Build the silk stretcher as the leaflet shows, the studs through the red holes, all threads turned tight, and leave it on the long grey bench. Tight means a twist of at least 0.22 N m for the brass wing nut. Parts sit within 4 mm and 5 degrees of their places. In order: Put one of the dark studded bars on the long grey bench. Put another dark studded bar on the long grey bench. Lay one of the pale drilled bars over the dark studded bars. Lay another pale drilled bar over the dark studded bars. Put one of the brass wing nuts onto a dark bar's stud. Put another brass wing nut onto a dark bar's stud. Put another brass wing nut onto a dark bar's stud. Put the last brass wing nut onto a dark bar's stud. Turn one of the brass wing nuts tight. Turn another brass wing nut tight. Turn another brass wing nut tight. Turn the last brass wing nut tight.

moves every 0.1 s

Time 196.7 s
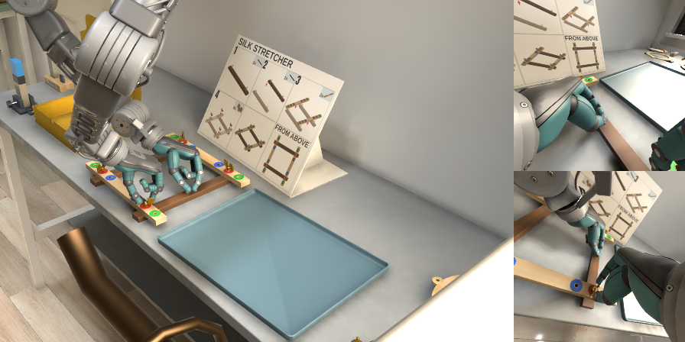C531 R436688541501600499589500546008t511530624i515563626m506543574r490540566e447579470 L461694561523578441406501465000t519461622i517446622m507457573r490459565e370592605

R499500502501507500500t512504499
R498500502501507500500
R498500502500506501500t513505499
R498500502500506501500
R498500503500507500500t514505499
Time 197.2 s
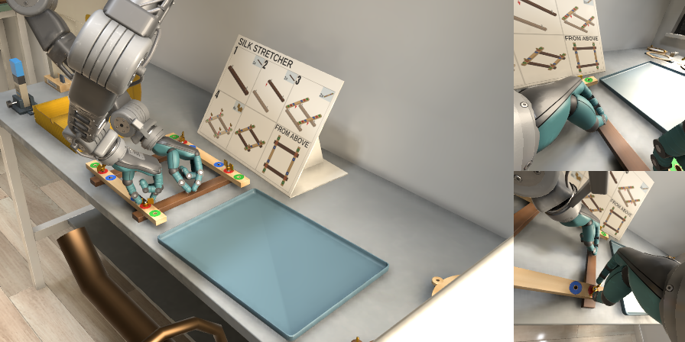C531 R436688541501600500594500535008t512530624i515563626m506543574r490540566e444579472 L461694561523578441406501465000t519461622i517446622m507456573r490459565e370592605

R498500503500507500500
R499500503500507501500t515505499
R499500503500507501500i500499499
R499500500500498500500t516506499
hold
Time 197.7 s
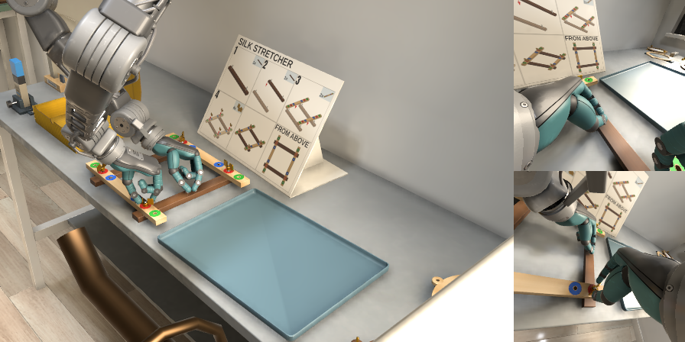C531 R436688540501600499595500531007t515531624i516563625m506543574r490540566e442579473 L461694561523578441406501465000t519461622i517446622m507457573r490459565e371592605

hold
Ri499498500
hold
R499500500500500500500t505505499
Rt502508498i500494498m500500498r500500498
Rt502511497i501490497m500500497r500500497
Rt502510497m500500497r500500497
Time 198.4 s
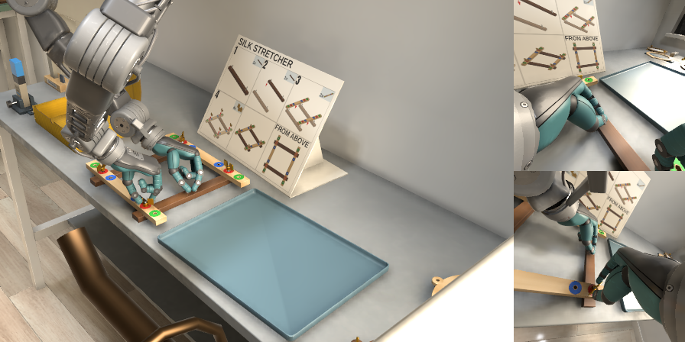C531 R436688540501600499595500532004t512533624i516561625m507543571r490540564e443579473 L461694561523578441406501465000t519461622i517446622m507456573r490459565e371592605

Rm500500497r500500497
R500500499500499500500
R500500500500491500500t503505499i500495499m500500499r500500499
R500500501500481500500t503499500i499500500m500500502r500500502
R500500501500478500500t503495501i499505501m500499503r500500504
R500499501500480500500t503493501i499508501m500499503r500500504
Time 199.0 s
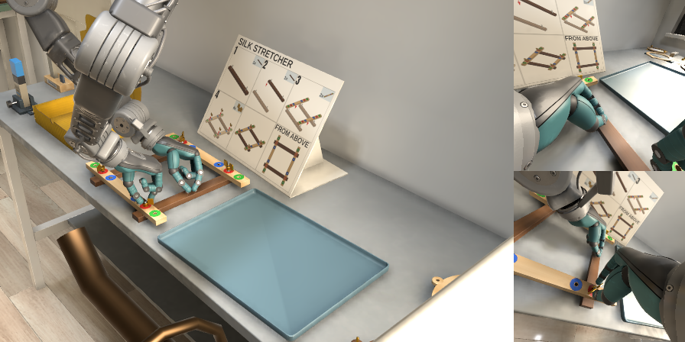C531 R436688541501600499585499552005t513532624i516561625m507543571r490540564e448579469 L461694561523578441406501465000t519461622i517446622m507456573r490459565e371592605

R500491501500488500500t502487500i499512500m500500502
R501483500501495500500t502489500m500501502
R504480502503496498500t500494500i500505500e513495490
R510480506505494494500t499499500e522502492
R517481511507490491500t499501500e526504493
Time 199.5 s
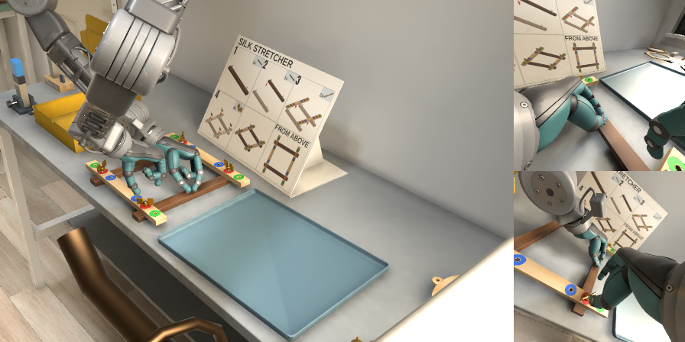C531 R438680543505600503576494564023t515520624i515573625m507544574r490540566e455577464 L461694561523578441406501465000t519461622i517446622m507457573r490459565e371592605

R522483515510485489500
R525485516511481489500
R526487516510478489500
R526490517508475490500
R527493518507473491500
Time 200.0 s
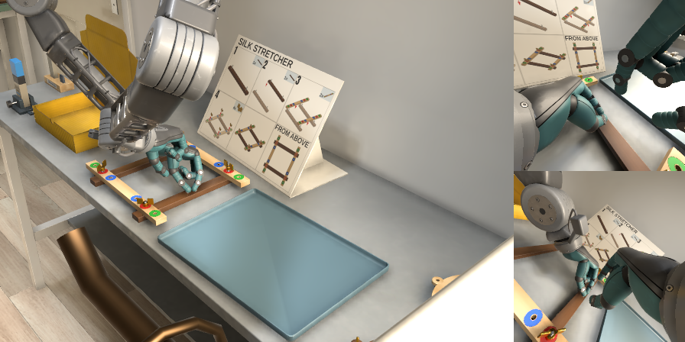C531 R450672551519596523550471582022t515521624i515573625m507544574r490540566e473577460 L461694561523578441406501465000t519461622i517446622m507456573r490459565e371592605

R528496517505470492500
R528499517502468492500
R527501517499467493500
R525502517497468495500
R522504515495471496500
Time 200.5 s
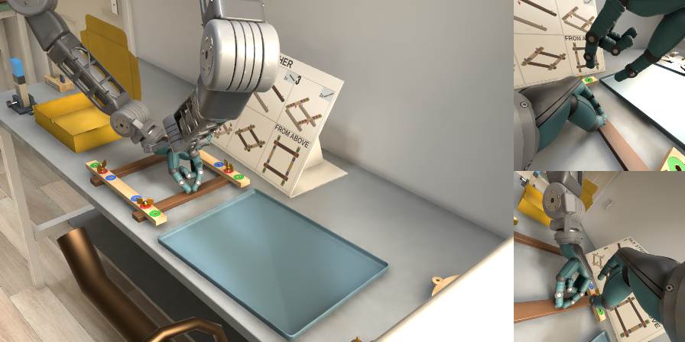C531 R466671562513592537488464593022t515521624i515573625m507544574r490540566e494576460 L461694561523578441406501465000t519461622i517446622m507456573r490459565e371592605

R518505513493475497500
R515504513493476497500e479508501
R514505512492475498500e476515506
R518509512488475498500e493521516
R520510514485472498500e511528527
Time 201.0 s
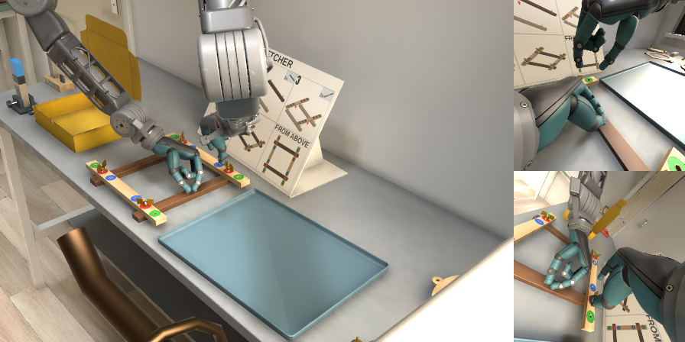C531 R475675568503596527445479581022t515521624i515573625m507544574r490540566e491582464 L461694561523578441406501465000t519461622i517446622m507457573r490459565e371592605

R520511515483471498500
R517512514483474498500
R514511512485479499500
R508510507490487500500
R503509502495494500500
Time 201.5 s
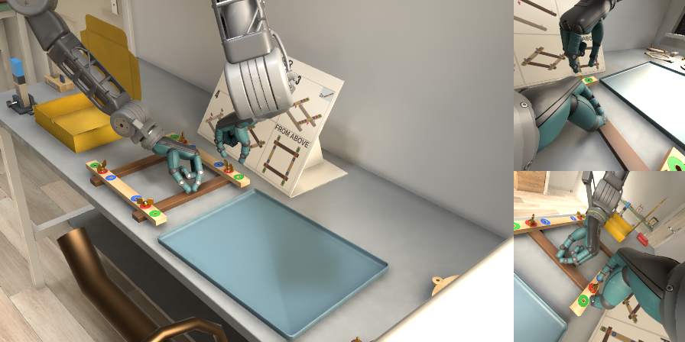C531 R484680574500600503417498555022t515521624i515573625m507544574r490540566e500596483 L461694561523578441406501465000t519461622i517446622m507456573r490459565e371592604

hold
hold
hold
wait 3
R499501499
hold
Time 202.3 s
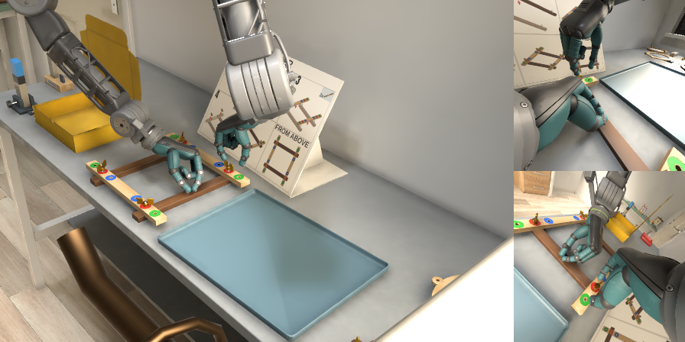C531 R484682574500600500415500553022t515521624i515573625m507544574r490540566e500597484 L461694561523578441406501465000t519461622i517446622m507457573r490459565e371592605

hold
hold
R498506499
R496512499
R495512500
R497508503
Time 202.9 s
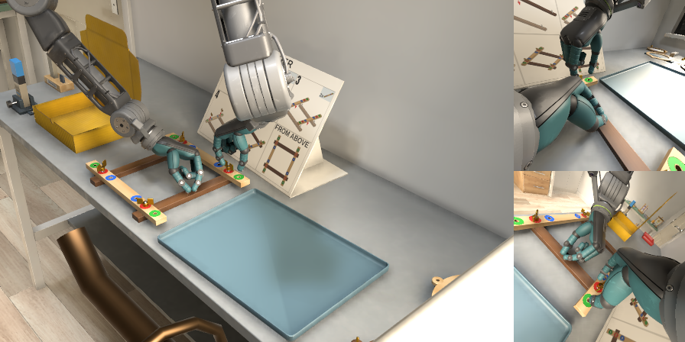C531 R483686574500600500415500553022t515521624i515573625m507544574r490540566e499598485 L461694561523578441406501465000t519461622i517446622m507456573r490459565e371592605

R499504509
R500502515
R507500515
R515500511
R522499505
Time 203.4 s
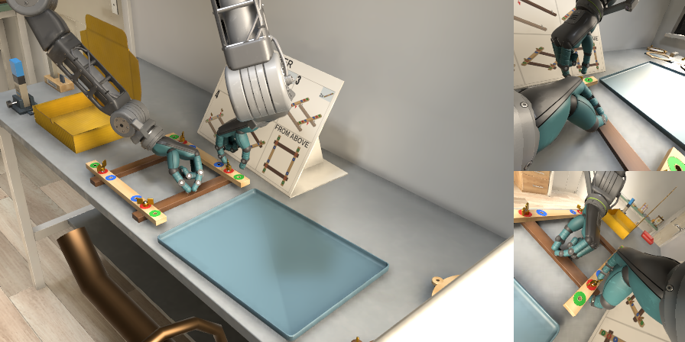C531 R485687580499600500415500553023t515521624i516573626m507544574r490540566e500600490 L461694561523578441406501465000t519461622i517446622m507456573r490459565e371592605

R523500497
R518500488
R510501482i499496499
R498501481i500495499
R490501482i500494499
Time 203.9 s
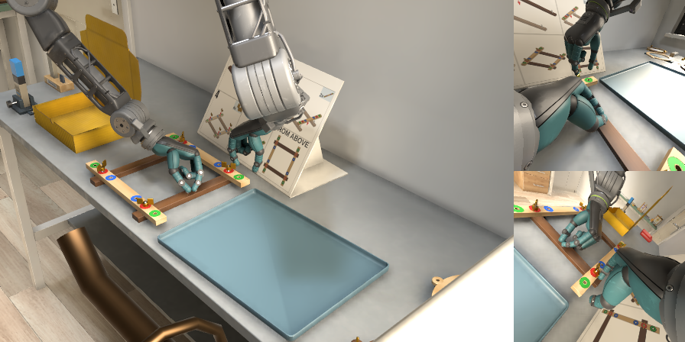C531 R492687576500600500415500553024t515521624i514575625m507544574r490540566e503598487 L461694561523578441406501465000t519461622i517446622m507456573r490459565e371592605

R482500488499499500500
R477500494i501496500
R477501503
R480501510i501502501
R490501516i500505501
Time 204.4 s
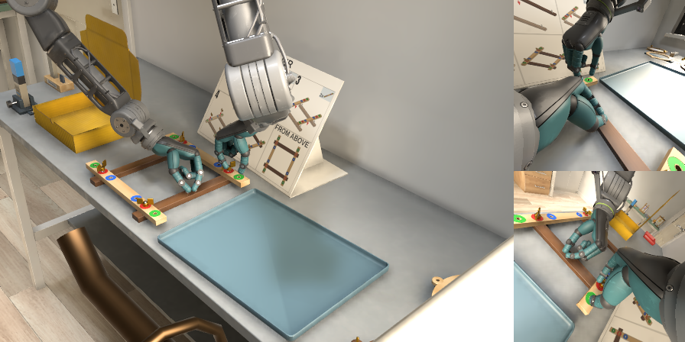C531 R482687574500600499415500553019t515521624i516565624m507544574r490540566e499598486 L461694561523578441406501465000t519461622i517446622m507456573r490459565e371592605

R500500519i500508501e496510514
R511500517i499508501
R517500513i499508501
R523499505 L495511500
R522499496i499501500
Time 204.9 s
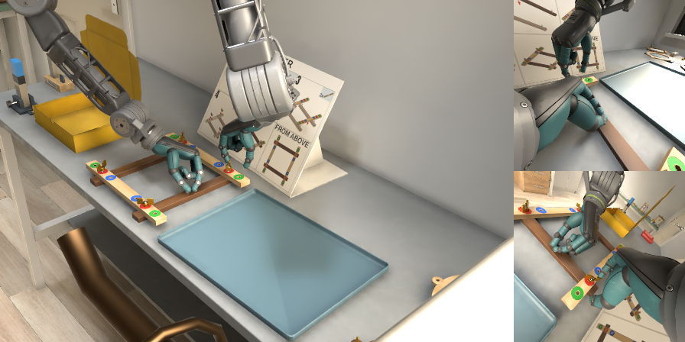C531 R488687580500600499415500552025t515521624i516577626m507544574r490540566e501601491 L461694561523578441406501465000t519461622i517446622m507456573r490459565e371592605

R516500488i499497500
R509500484i499495499
R498500482i500493499
R489501483i501492499
R481501488i501492499
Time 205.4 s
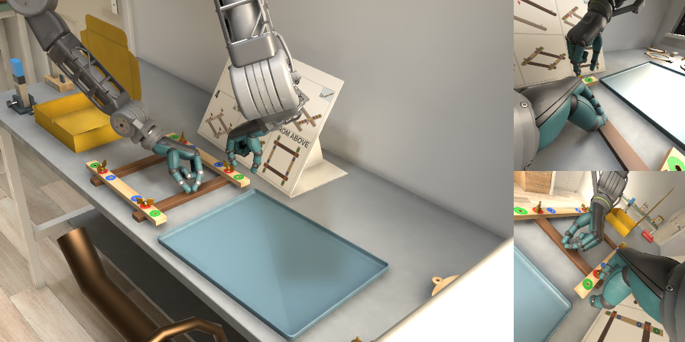C531 R491687574500600500415500553024t515521624i514576625m507544574r490540566e502598486 L461694561523578441406501465000t519461622i517446622m507456573r490459565e370592605

R477501494i501494500
R476501503i501498500
R481501512
R491501517i500505501
R500500519i500507502
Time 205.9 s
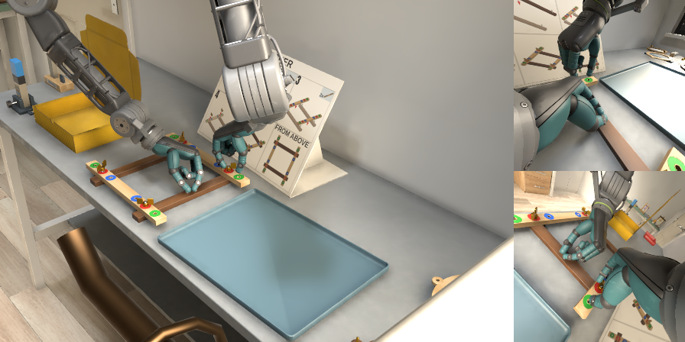C531 R482687576500600499415500552018t515521624i516565624m507544574r490540566e499599487 L461694561523578441406501465000t519461622i517446622m507456573r490459565e370592605

R511500516i499508502
R518499512i499507501
R523499504i499505500
R522500496
R516500487i499498499
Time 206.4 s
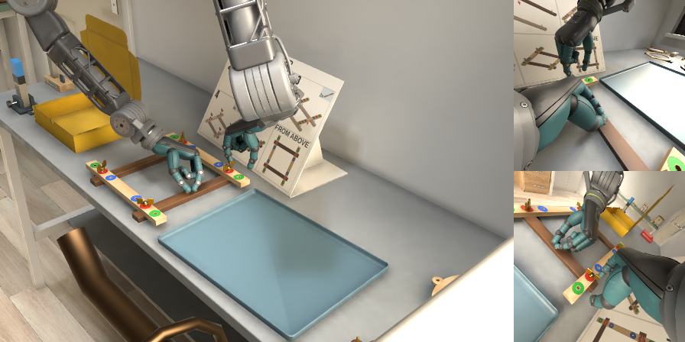C531 R490687579500600500415500552025t515521624i515579626m507544574r490540566e502600491 L461694561523578441406501465000t519461622i517446622m507456573r490459565e371592605

R508500483i499495499
R496501482i500493499
R488501484i501492500
R480501489i502492500
R476501495
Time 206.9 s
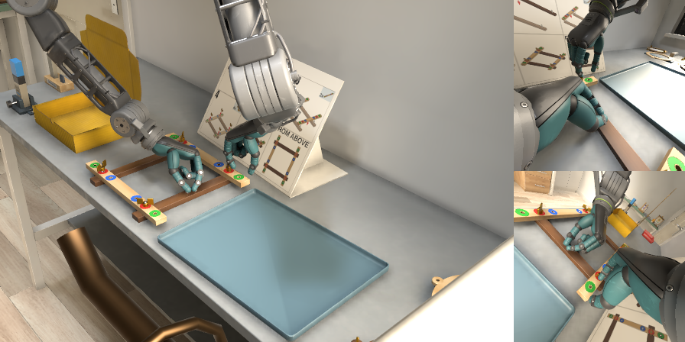C531 R489687573500600500415500553022t515521624i514573625m507544574r490540566e501597485 L461694561523578441406501465000t519461622i517446622m507456573r490459565e370592605

R477501504i501498500e487505502
R482501512i500502500
R492500517i500505501
R502500519i499507501
R512500516i499509501
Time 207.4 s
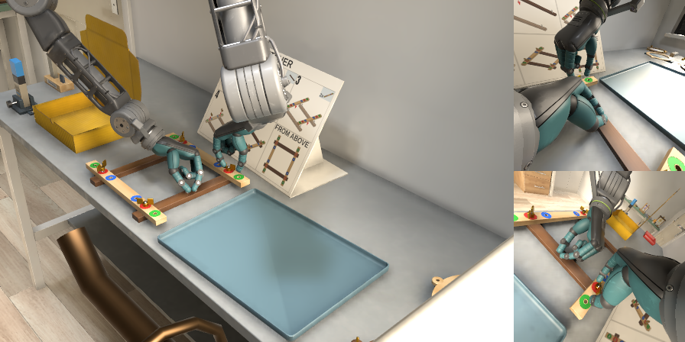C531 R482688577500600499415500552019t515521624i516566625m507544574r490540566e498600489 L461694561523578441406501465000t519461622i517446622m507456573r490459565e370592605

R519499512i499509501
R522499503
R521500495i499500500
R514500487i499497500
R507500483i499494500
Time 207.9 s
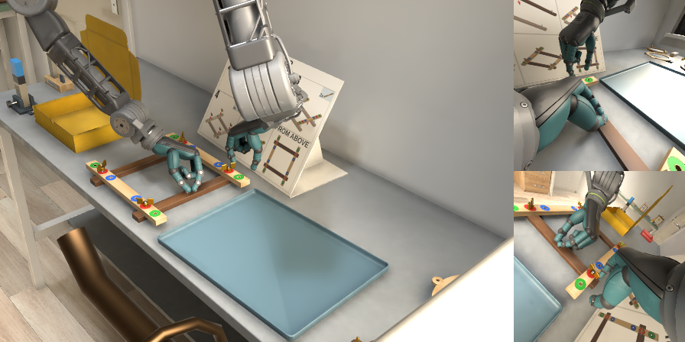C531 R491688578500600500415500552026t515521624i514579626m507544574r490540566e502600490 L461694561523578441406501465000t519461622i517446622m507456573r490459565e371592605

R495501482i500493500
R487501484i501492499
R479501490i502492499
R476501497i502494499
R477501506
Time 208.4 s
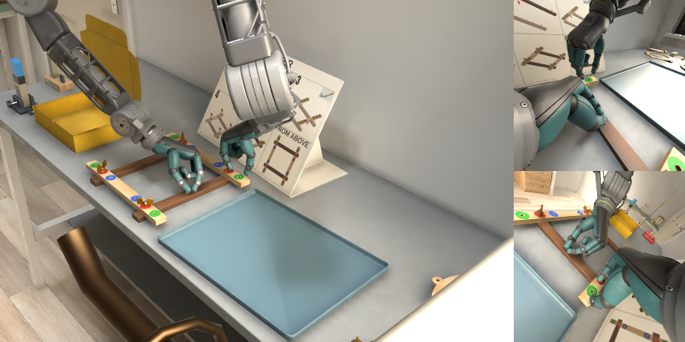C531 R486688572500600500415500553020t515521624i515567624m507544574r490540566e500597485 L461694561523578441406501465000t519461622i517446622m507456573r490459565e370592605

R483501512i500502501
R493501516i500506501
R502500516i499509502
R503500506i499510501
R499499496i498509501
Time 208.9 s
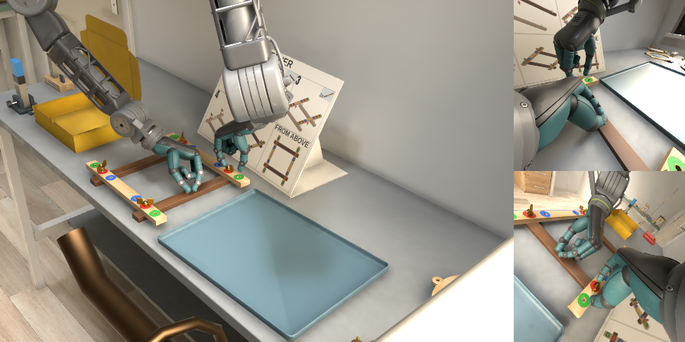C531 R483688577500600499415500552021t515521624i516570625m507544574r490540566e499600489 L461694561523578441406501465000t519461622i517446622m507456573r490459565e370592605

R497500494i498506500
Ri499501500
Ri500498500
hold
R500500500500498500500
R501500502500489500500i500499500
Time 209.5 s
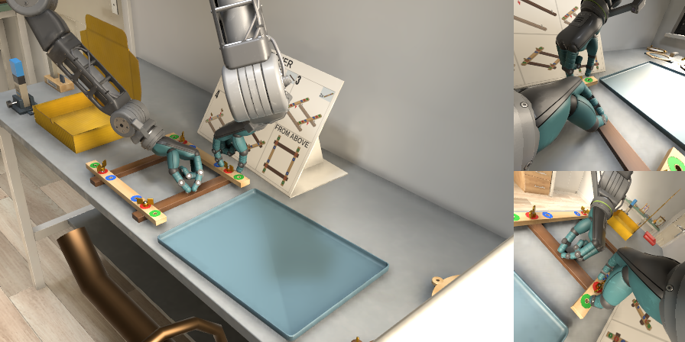C531 R482688576500600500415500552023t515521624i515573625m507544574r490540566e499600488 L461694561523578441406501465000t519461622i517446622m507456573r490459565e371592605

R502500504500478500500
R502499506500472500500
R502500506500471500500
R500500506500471500500
R500500506499473500500
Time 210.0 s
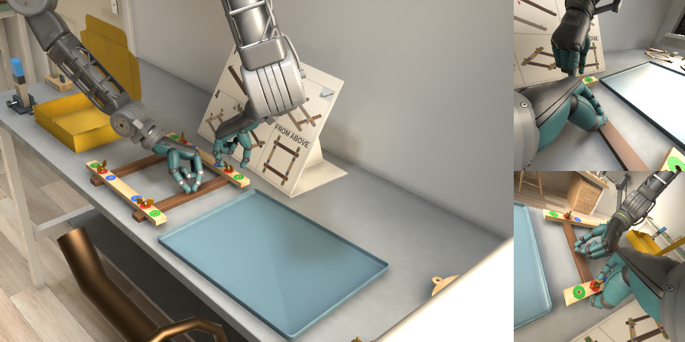C531 R483688579500600500400500507023t515521624i515573625m507544574r490540566e507603500 L461694561523578441406501465000t519461622i517446622m507456573r490459565e370592605

R500500503499483500500
R500500501
hold
hold
R495500500t500504500i500495500
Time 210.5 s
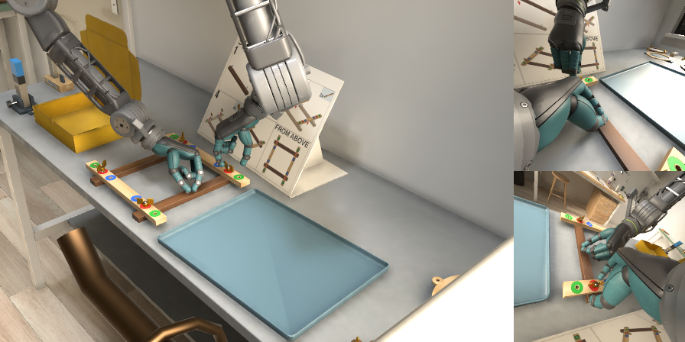C531 R483688580500600500400500492022t515521624i515573625m507544574r490540566e509604505 L461694561523578441406501465000t519461622i517446622m507456573r490459565e371592605

R492500499t500510500i500489500
R493500499t501507499i501492499m500500499r500500499
Rt500502500i500496500m499500500r500501500
Rt500502500i500498500r500500501
Rr500500501
Rt500503500
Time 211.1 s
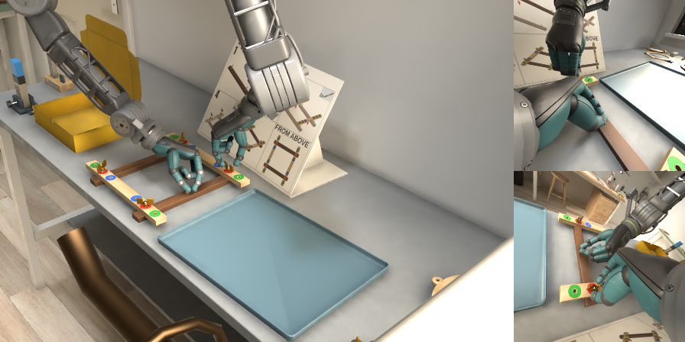C531 R481688580500600500400500492009t515530624i515563625m506544574r490540567e508604505 L461694561523578441406501465000t519461622i517446622m507456573r490459565e371592605

Rt501510498i502488497m500500499r500500498
Rt500501500i500499500m501500500r500500499
R499500500500501500500t501505498i501494498m500500499r500500499
R500500500500511500500t499496501i499506501m500500501r500500501
R500500499500522500500i499505501e487498481
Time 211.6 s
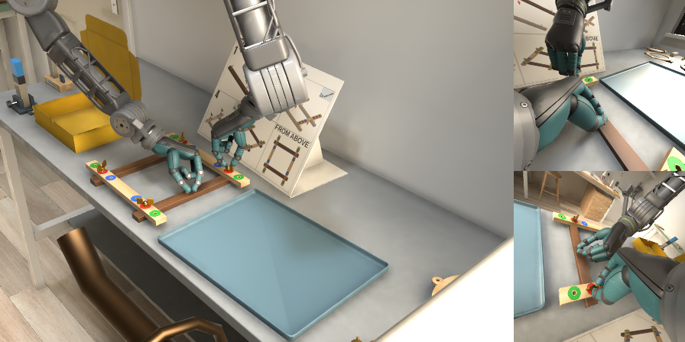C531 R481688580500600499400500498001t516535623i516558624m506544574r490540565e507604503 L461694561523578441406501465000t519461622i517446622m507456573r490459565e371592605

R500500499500530500500i499506501
R499501499500534500500i500502501
R499501499501536500500i499500500
R499500498501535500500i500499500
R500500498501529500500
